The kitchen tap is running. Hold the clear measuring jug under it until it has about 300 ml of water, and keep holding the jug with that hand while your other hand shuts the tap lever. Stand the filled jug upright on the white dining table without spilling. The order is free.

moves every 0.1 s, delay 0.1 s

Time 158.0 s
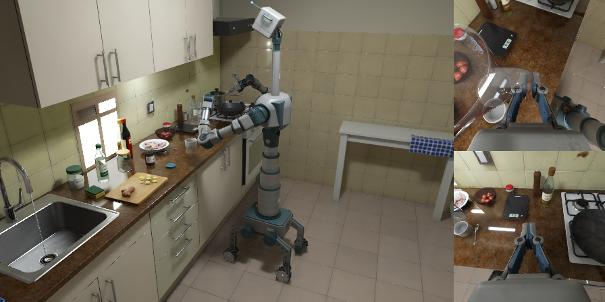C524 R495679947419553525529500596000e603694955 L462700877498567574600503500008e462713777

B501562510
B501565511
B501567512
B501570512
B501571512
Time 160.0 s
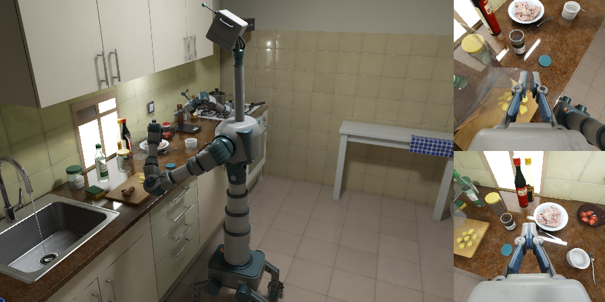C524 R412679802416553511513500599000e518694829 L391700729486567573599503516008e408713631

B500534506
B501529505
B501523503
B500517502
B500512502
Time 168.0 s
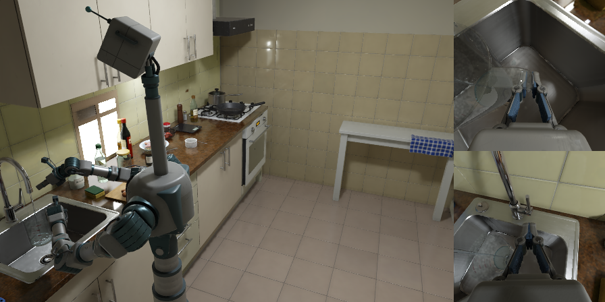C524 R266715631416554507509500600000e382713653 L292754612470567568593505537008e352722507

hold
hold
hold
hold
hold
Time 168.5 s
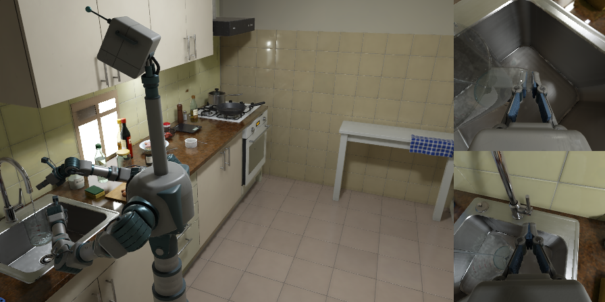C524 R266715631416554507509500600000e382713653 L292754612470567568593505537008e352722507

hold
hold
hold
hold
hold
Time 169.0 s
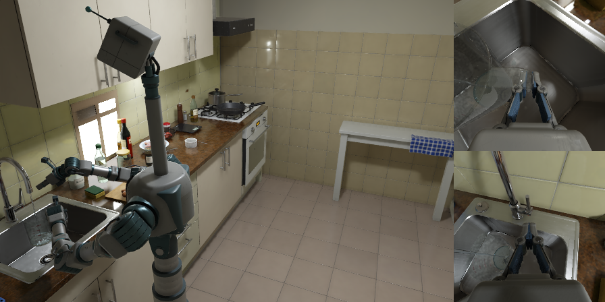C524 R266715631416554507509500600000e382713653 L292754612470567568593505537008e352722507

hold
hold
hold
hold
hold
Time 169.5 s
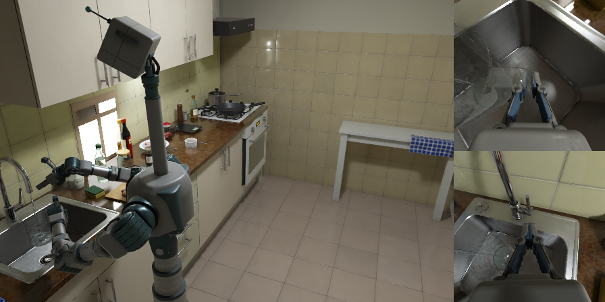C524 R266715631416554507509500600000e382713653 L292754612470567568593505537008e352722507

hold
hold
hold
hold
hold
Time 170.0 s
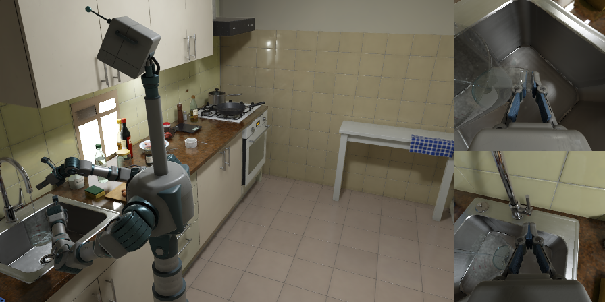C524 R266715631416554507509500600000e382713653 L292754612470567568593505537008e352722507

hold
hold
hold
hold
hold
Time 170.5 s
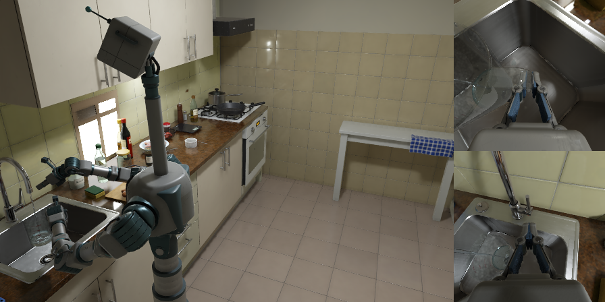C524 R266715631416554507509500600000e382713653 L292754612470567568593505537008e352722507

hold
hold
hold
hold
L502496498
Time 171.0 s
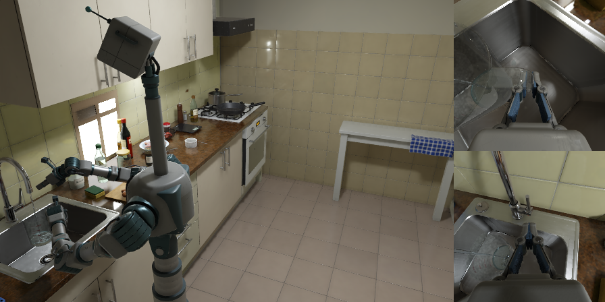C524 R266715631416554507509500600000e382713653 L292754612470567568593505537008e352722507

hold
hold
L501498499
hold
hold
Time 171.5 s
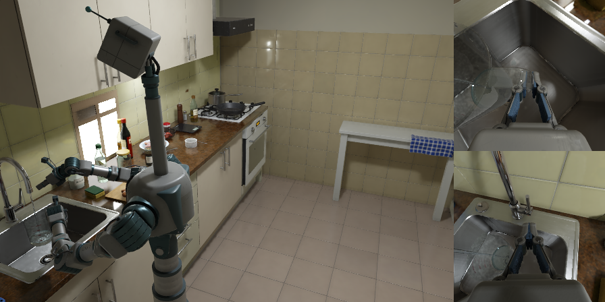C524 R266715631416554507509500600000e382713653 L292754612470567568593505537008e352722507

hold
hold
hold
hold
hold
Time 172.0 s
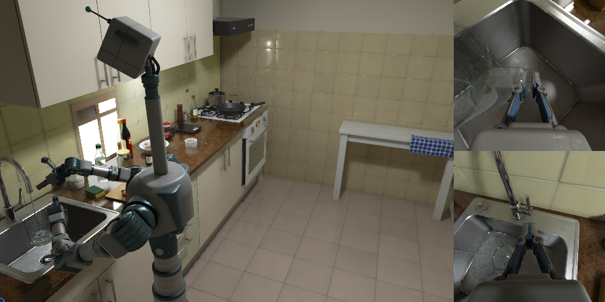C524 R266715631416554507509500600000e382713653 L292754612470567568593505537008e352722507

hold
hold
hold
hold
hold
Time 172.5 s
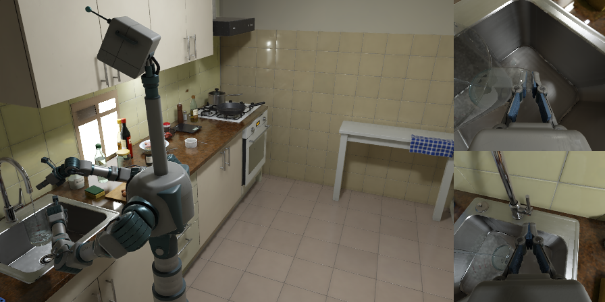C524 R266715631416554507509500600000e382713653 L292754612470567568593505537008e352722507

hold
hold
hold
hold
hold
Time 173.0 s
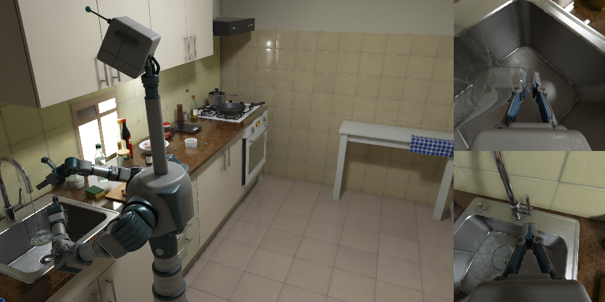C524 R266715631416554507509500600000e382713653 L292754612470567568593505537008e352722507

hold
hold
hold
hold
hold
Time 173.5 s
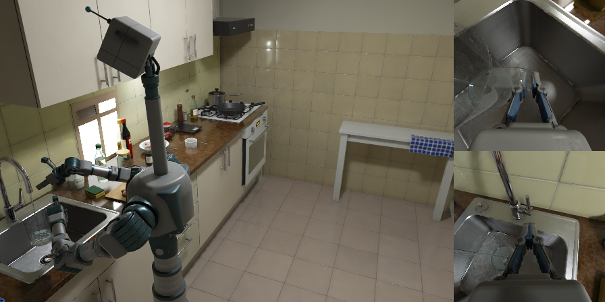C524 R266715631416554507509500600000e382713653 L292754612470567568593505537008e352722507

hold
hold
hold
hold
hold
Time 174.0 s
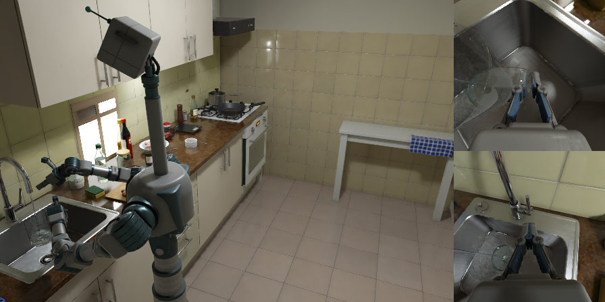C524 R266715631416554507509500600000e382713653 L292754612470567568593505537008e352722507

hold
hold
hold
hold
hold
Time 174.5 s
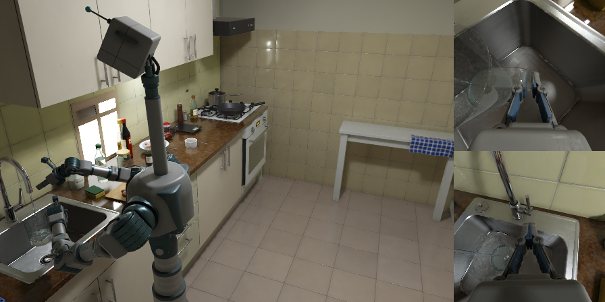C524 R266715631416554507509500600000e382713653 L292754612470567568593505537008e352722507

hold
hold
hold
hold
hold
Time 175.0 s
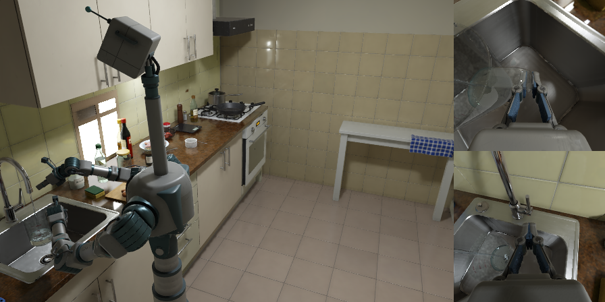C524 R266715631416554507509500600000e382713653 L292754612470567568593505537008e352722507

hold
hold
hold
R499499498500501500500
R495500498
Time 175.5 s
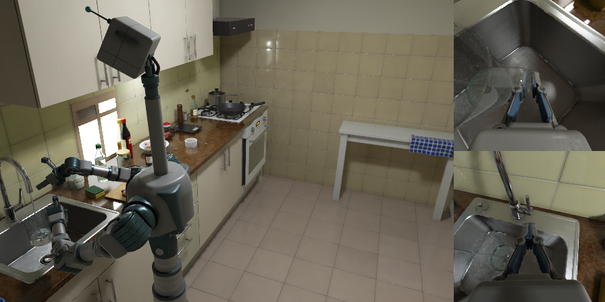C524 R266715631416554507509500600000e382713653 L292754612470567568593505537008e352722507

R490503497500502500500 L501497498
R486505497501503500500
R481507497501504500500
R479508496500505500500
R480508496500504500500
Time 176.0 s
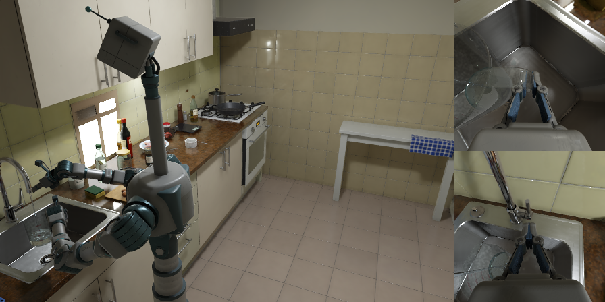C524 R258719630417555512514500599000e377713648 L292754612470567568593505537008e352722507

R484506497500504501500
R490503498
R494501498500502500500
hold
hold
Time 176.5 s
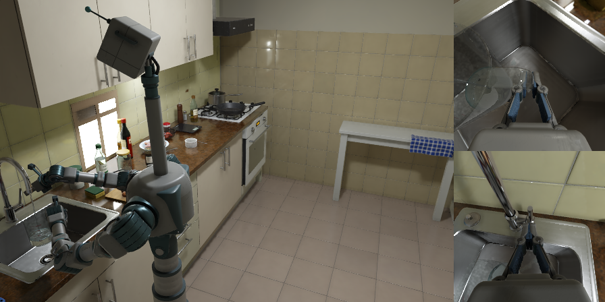C524 R250723630418555516520500598000e370712640 L292754612470567568593504537008e352722507

hold
hold
hold
R501498498
hold
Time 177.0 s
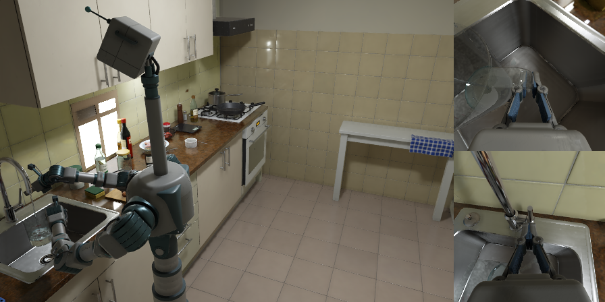C524 R250723630418555517520500598000e370712640 L292754612470567568593504537008e352722507

hold
hold
hold
hold
hold
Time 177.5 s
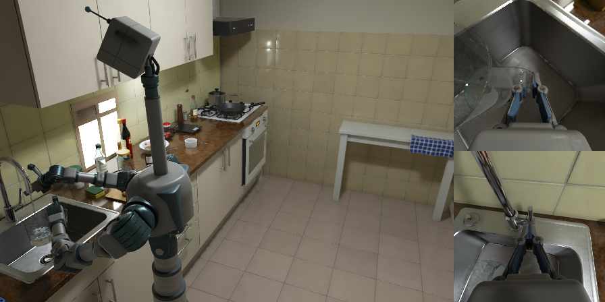C524 R250723630418555517520500598000e370712640 L292754612470567568593504537008e352722507

hold
hold
R499498500
R497499501
R493499501501499501500
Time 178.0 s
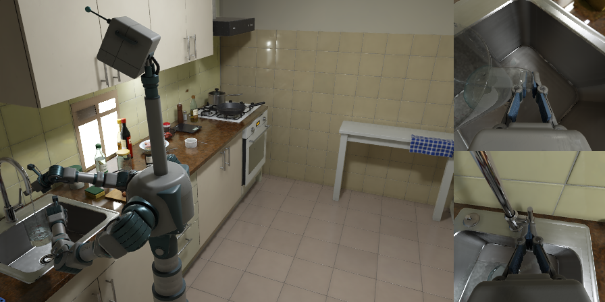C524 R249723630418555517520500598000e370712640 L292754612470567568593504537008e352722507

R490499502 L502495497
R490498503 L503490492
R491498503 L505485486
R491497503 L507477478500500502500e498505482
R489497503 L509471472500500502500
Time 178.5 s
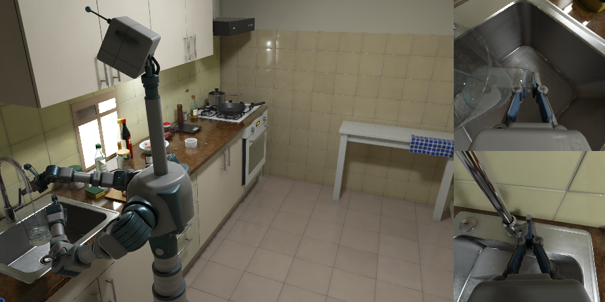C524 R244723632418554516519500598000e367709637 L294750608470567568593505537008e351722504

R489498503 L509467469
R490499503e491488494 L509467469
R492499501e492488496 L509468470
R495499501e494490496 L508470472499500502500
R500499500 L498508509500500501500
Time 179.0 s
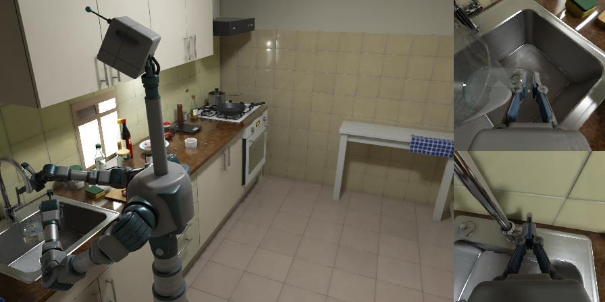C524 R240723634417554516519499598000e364706635 L298735594469567568592505538008e349724489

hold
hold
hold
L502497498
R503497499 L502497498
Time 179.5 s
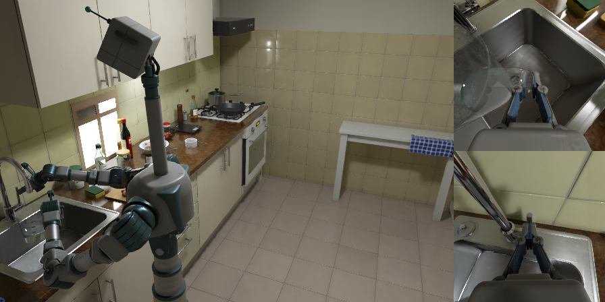C524 R240723634417554516519500598000e364706635 L297738596469567568592505538008e350724491

R507496498 L502495496
R515493498 L503492493499500502500
R524490497 L504488489
R531487497 L505483485
R538482496500499500500 L506480481
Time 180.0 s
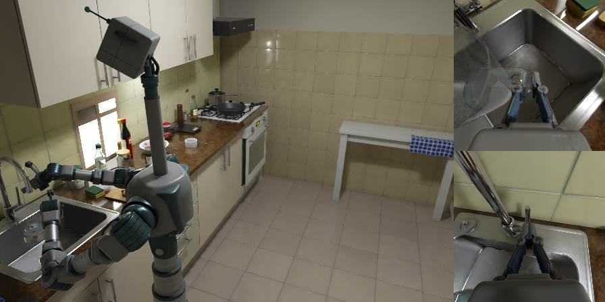C524 R247721633417554516519500598000e368708640 L298735593468567567592505538008e349724489

R543478496500497499500 L507477478
R546474497500496499500 L508474474
R546471498500495500500 L508472472
R545470498500494500500 L509471471
R544469498500494500500 L509470471
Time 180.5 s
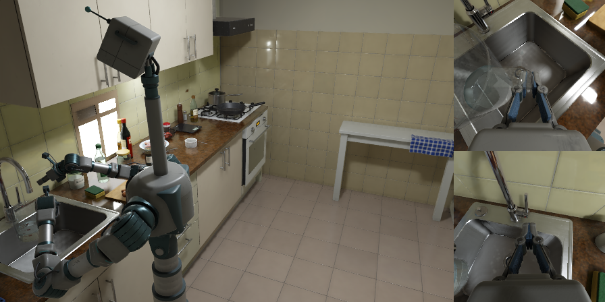C524 R270708632416554511513500599000e382710655 L302723580468567567592505538008e348722479

R544468498500494500500 L508471471500502501500
R544468498500494500500 L508471471
R544469498500493500500 L508471472
R544469498500493499500 L508472473499500502500
R544469498500494499500 L508475476
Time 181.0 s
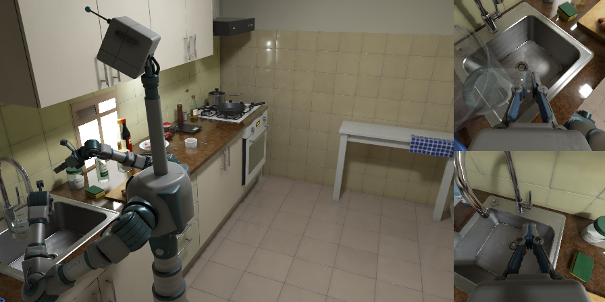C524 R294692632415553501502500600000e396704668 L306708565469567568593505537008e346717467

R540471498500494500500 L507478479
R534476498500495500500 L505482483
R526482498500496500500 L503486487
R517488499 L503490491
R510492499 L502493494
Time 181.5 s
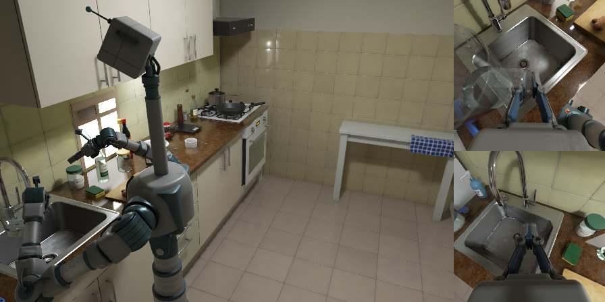C524 R311680632415553494493500600000e408695676 L309700556469567568593505537008e345713460

R505495499500499499500
hold
hold
hold
hold
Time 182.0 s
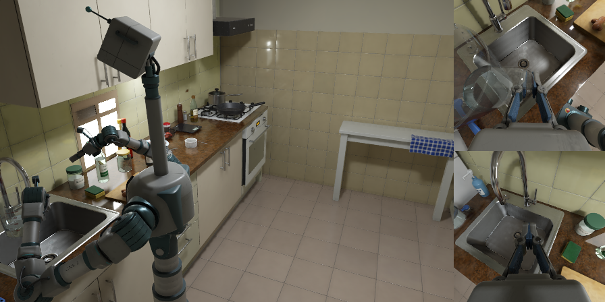C524 R313679632416553493492500600000e410694677 L309699556469567568593505537008e345712459

hold
B498497498
B495490494
B492481490
R504499504 B488473486
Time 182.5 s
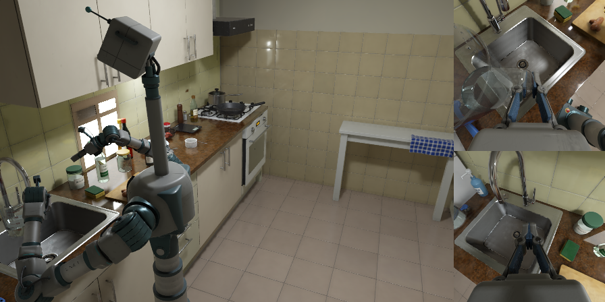C524 R315678634416554495493499600000e412694679 L310699558470566569593505536008e345712462

B484466482
B481460479
B478454476
B476450472
B473446470
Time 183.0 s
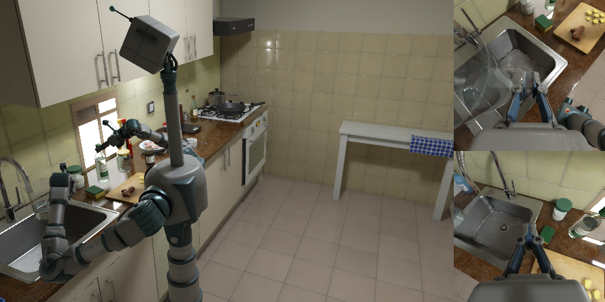C524 R336679664416554501501500600000e436694698 L326699588476567570596505528008e352712487

B472443468
B471441467
B470439466
B469438466
B469438466
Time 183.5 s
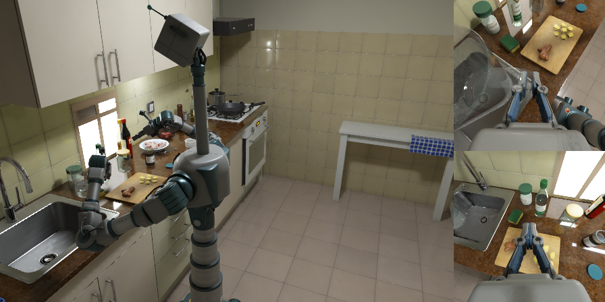C524 R374679705416554512514500599000e475694725 L354699631485567573599505516008e367712526

B470440467
B472443468
B474446470
B476450473
B478456476
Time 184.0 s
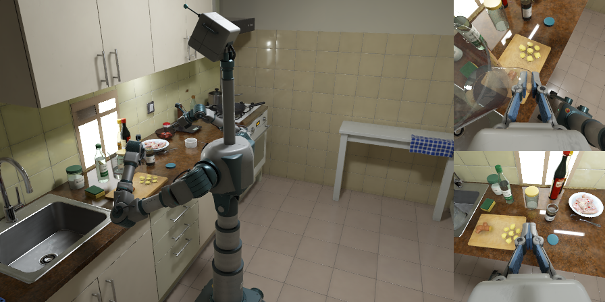C524 R412679737418553521525500597000e518694748 L384699666493567574600506505008e387712563

B481462478
B485468482
B489475486
B492483491
B495491495
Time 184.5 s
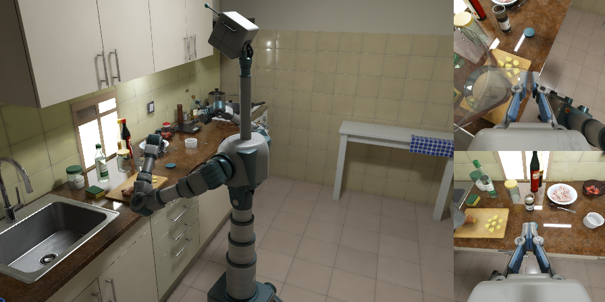C524 R440679756420553527532500595000e545694759 L406699688498567574600506497008e401713584

B499495497
B501493495
B502485490
L503498502500501502500 B502476483
B502467477
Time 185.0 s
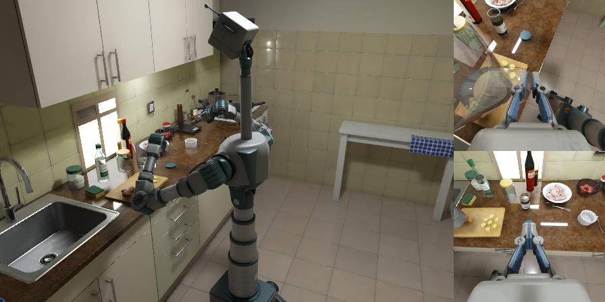C524 R446678761421554530535499594000e552694762 L410699694501566575600505494008e404713591

B503459472
B503452468
B503447463
B503443459
B504440456
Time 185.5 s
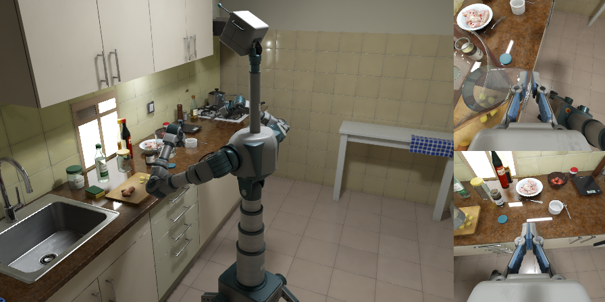C524 R477679793425554539546500589000e582694777 L434699730510567574598506481008e413712626

B504436453
B503433451
B503431450
B503431450
B503431451
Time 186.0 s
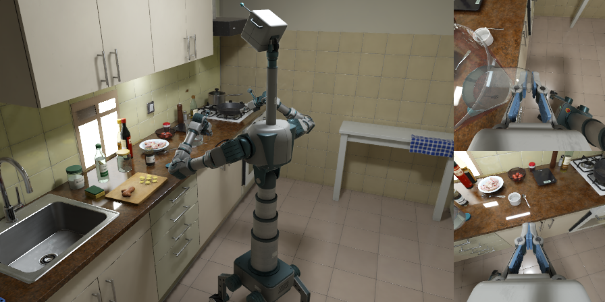C524 R522679825433554551560500580000e625694794 L468699770523567571594505465008e432712674

B504433452
B504436455
B503440457
B503445460
B503451464
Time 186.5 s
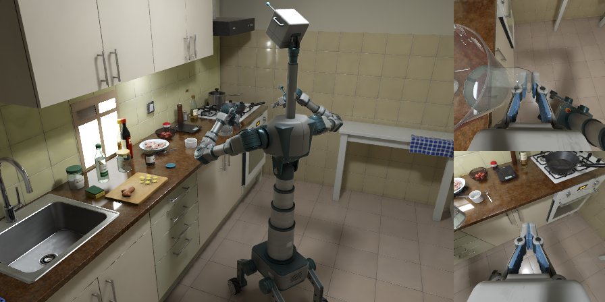C524 R577679852443554562573500568000e672694803 L515699808535567566586506449008e461713719

B503457469
B502464474
L497497497 B502472480
B502480485
B501488491
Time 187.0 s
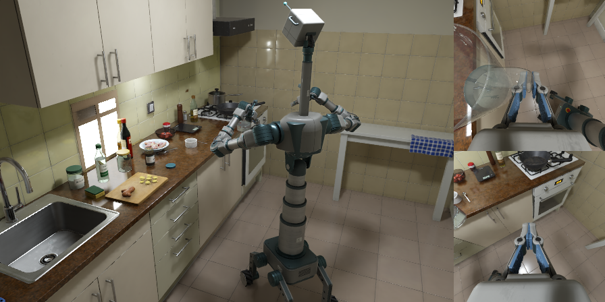C524 R615679863450553568581500559000e701694804 L548699827542567561579506439008e482713743

B501495496
B504495496
B509490492
B514482486
B519475479
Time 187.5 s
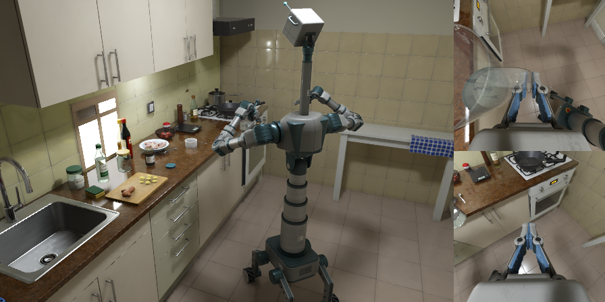C524 R620678865453553570583499556000e707694805 L552699831544566561578505437008e487713750

B524468474
R509501503500500501500 B528463470
B531459465
R503499499 B535455461
B538452458
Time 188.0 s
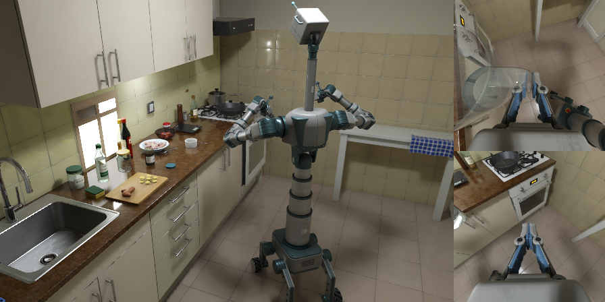C524 R652679884461553575589500546000e730694811 L581699857551567555570506429008e505712783

R501499499 B539450456
B540447455
B541445453
B542444453
B541445454
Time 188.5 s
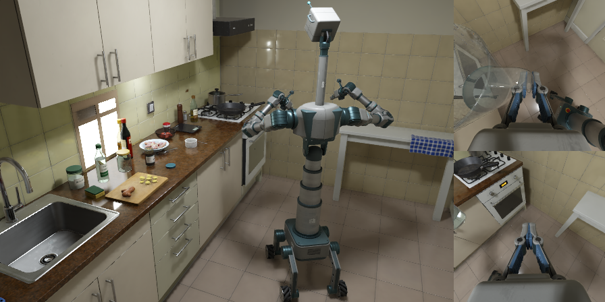C524 R699678903475553581595500530000e763694818 L624699889559567545557505418008e536712828

B540446455
B538449456
B536453459
B533457463
B530461467
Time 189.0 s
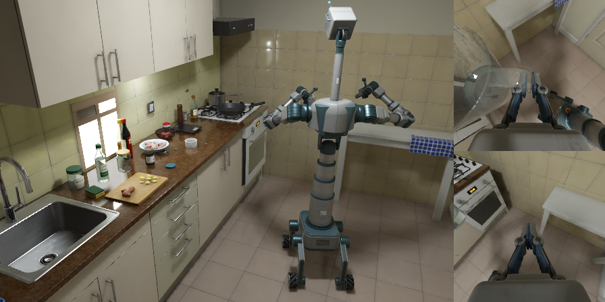C524 R750679914488553584599500514000e798694819 L674699912566567535542506409008e576712867

B526467472
B522473476
B517479481
B512485487
B506492493
